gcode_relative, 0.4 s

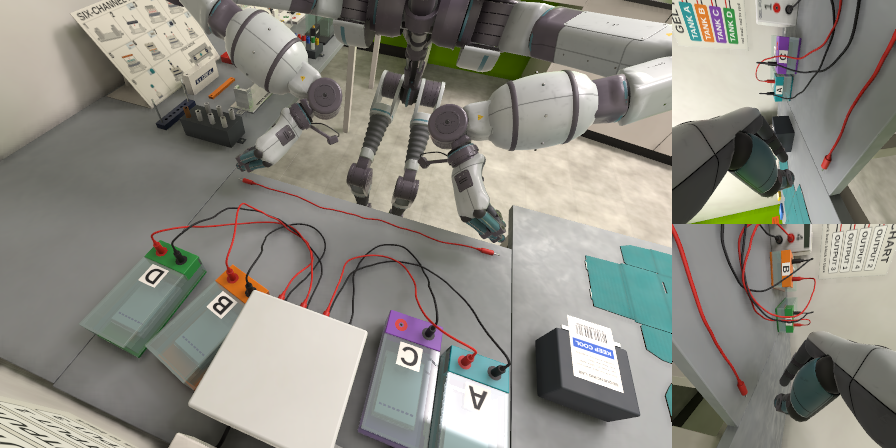R 650 -304 90, 5 -81 -58, 100 0 8, 5, tips 21 40 153, 24 77 155, 9 54 93. L 647 323 93, 2 82 -58, -100 -2 -7, 5, tips 21 -40 153, 24 -77 154, 9 -54 92. Base. Camera 1173 101 632, -60 -17 -78, -33 94 4

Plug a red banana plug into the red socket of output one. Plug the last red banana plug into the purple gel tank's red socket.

T1 G91 G1 X-1.7 Y0.4 Z-14.1 A-0.2 B-0.2 C0.0 S4.9
T2 G91 G1 X-1.3 Y2.4 Z-15.2 A0.0 B0.0 C0.2 S4.3
